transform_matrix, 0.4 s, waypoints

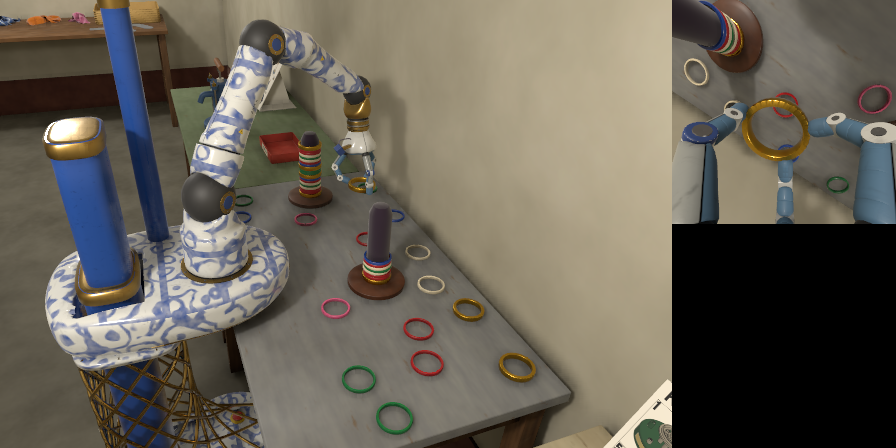R 483 197 189, 2 -17 -99, -8 98 -17, 66, tips 0 -54 151, 29 20 133, -29 19 133. Base. Camera -9 -990 837, 29 80 -52, 95 -33 2
matrix: -0.997 -0.080 0.016 0.483 -0.082 0.983 -0.166 0.197 -0.003 -0.166 -0.986 0.189; gripper: 0.066; thumb: 0.000 -0.054 0.151; index: 0.029 0.020 0.133; middle: -0.029 0.019 0.133
base: 0.000 0.000 0.000

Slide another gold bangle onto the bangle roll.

matrix: -0.997 -0.081 0.015 0.463 -0.082 0.981 -0.176 0.064 0.000 -0.177 -0.984 0.256; gripper: 0.051; thumb: 0.000 -0.042 0.150; index: 0.026 0.015 0.132; middle: -0.026 0.014 0.132
